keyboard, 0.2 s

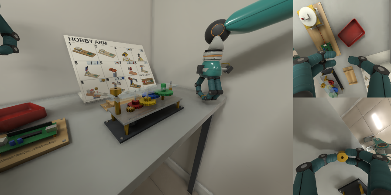R 236 142 379, 0 100 -1, 7 -1 -100, 17, tips 0 -19 129, 12 15 131, -12 15 131. L -313 -15 220, 0 100 0, -32 0 95, 26, tips 0 22 129, 12 -21 131, -12 -21 131. Base. Camera 938, 0 34 94, 100 0 0

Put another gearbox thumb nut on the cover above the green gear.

R> a23 r29 s5 q7 x15
